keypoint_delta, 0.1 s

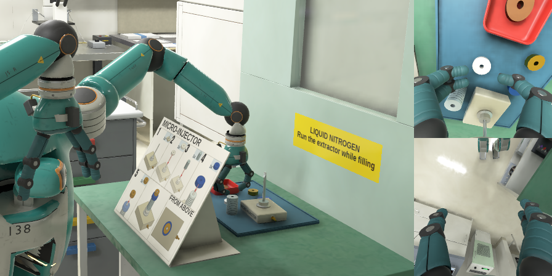R -238 371 1074, 0 100 0, 60 0 80, 126, tips 0 -75 146, 12 74 147, -12 74 147. L 98 654 1840, 0 100 0, 78 0 62, 46, tips 0 32 130, 12 -30 131, -12 -31 131. Base. Camera 696, 1 26 97, 100 -3 0

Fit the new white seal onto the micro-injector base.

R500500500 L498506501496500497503500502t500500500i500501500m500500500 B500500500
